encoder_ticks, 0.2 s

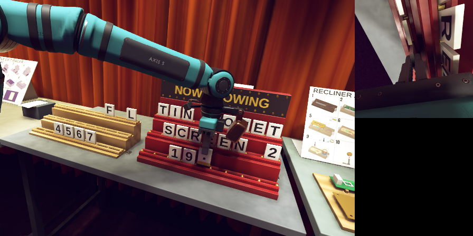R joints 65 9 96 0 75 37, 345 -616 95, 0 0 -100, 98 -21 0, 7. Camera -261 -570 400, 94 9 -32, 12 -99 9
2790,2147,3145,2047,2900,2465,7

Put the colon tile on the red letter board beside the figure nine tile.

2790,2148,3150,2047,2893,2465,0
